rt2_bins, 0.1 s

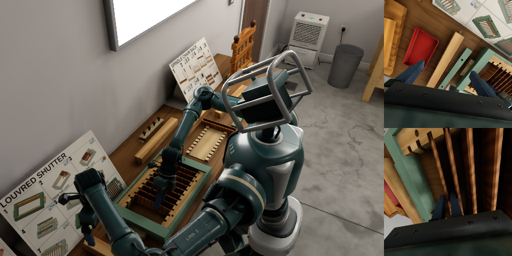R 360 155 31, 1 50 -87, -1 -87 -50, 13. L 410 413 186, 1 0 -100, 26 -97 0, 110. Base. Camera -104 829 1075, 34 -70 -63, -89 -46 3

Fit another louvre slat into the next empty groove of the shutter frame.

0 128 123 138 128 128 128 225 128 128 128 128 128 128 0 128 128 128
